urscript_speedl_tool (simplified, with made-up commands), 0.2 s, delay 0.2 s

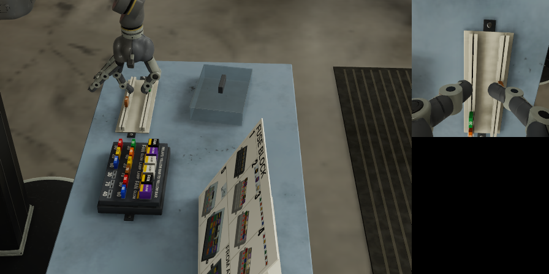R -203 1060 1503, 0 100 -1, -100 0 5, 20, tips 0 -23 176, 30 124 157, 0 20 178, -30 120 161. Camera 2027, 0 64 77, 100 0 0

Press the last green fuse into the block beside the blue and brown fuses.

speedl(in_tool([-0.218, -0.025, 0.020, 0.00, 0.00, 0.00]), a=5)
rq_move(221)
set_thumb([0.000, 0.000, 0.000])
set_index([0.000, 0.000, 0.000])
set_middle([0.000, 0.000, 0.000])
set_ring([0.000, 0.000, 0.000])
